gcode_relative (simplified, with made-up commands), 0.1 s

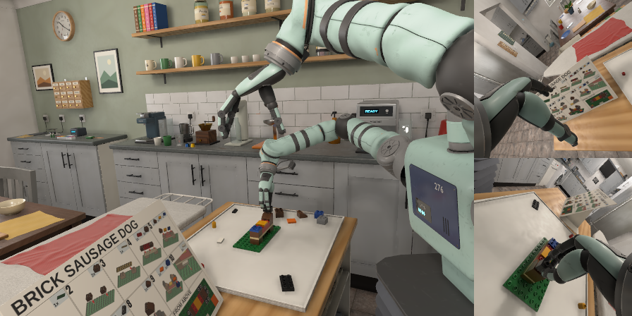R 441 -415 956, -3 2 -100, 44 90 1, 10, tips 13 27 105, 20 50 106, 5 50 105. L 486 107 1300, 0 0 -100, -100 0 0, 81, tips 13 10 103, 18 -89 104, 3 -90 105. Base. Camera 494 699 1385, 4 -97 -22, -100 -3 -6

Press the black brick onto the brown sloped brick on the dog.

T1 G91 G1 X-0.3 Y0.1 Z-0.8 A0.0 B0.0 C0.0 S0.0
